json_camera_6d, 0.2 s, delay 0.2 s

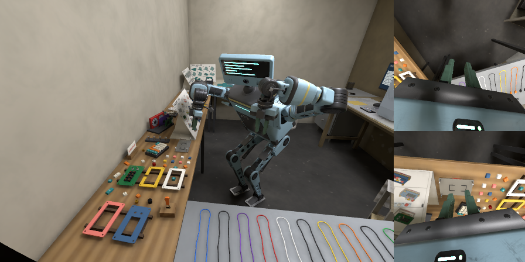R -20 -26 1117, -19 89 42, 18 45 -87, 26. L 306 -3 850, 2 89 46, 76 29 -59, 26. Base. Camera 645, -1 -89 -46
{"right": {"position": [-0.020, -0.026, 1.117], "rotation": [0.966, 0.088, 0.244, 0.180, 0.453, -0.873], "gripper": 0.026}, "left": {"position": [0.306, -0.003, 0.850], "rotation": [0.653, -0.363, 0.665, 0.757, 0.290, -0.586], "gripper": 0.026}, "base": [0.000, 0.000, 0.000]}

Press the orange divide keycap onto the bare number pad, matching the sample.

{"right": {"position": [-0.021, -0.024, 1.116], "rotation": [0.966, 0.086, 0.244, 0.179, 0.456, -0.872], "gripper": 0.026}, "left": {"position": [0.305, 0.000, 0.848], "rotation": [0.653, -0.366, 0.663, 0.757, 0.291, -0.585], "gripper": 0.026}, "base": [0.053, 0.054, 0.002]}
